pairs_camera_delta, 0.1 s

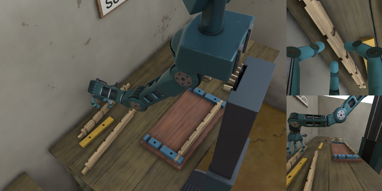R -222 46 1549, 1 60 80, -8 79 -60, 46, tips 0 -31 153, 27 16 153, -27 16 152. Base. Camera 1260, -7 -64 -77

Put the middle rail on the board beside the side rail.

position x=+0 y=+2 z=+1 rotation rx=+0.1 ry=-0.1 rz=+0.1 index index_x=+0 index_y=+0 index_z=+0 middle middle_x=+0 middle_y=+1 middle_z=+0 | base forward=+0 left=+0 turn_left=+0.0
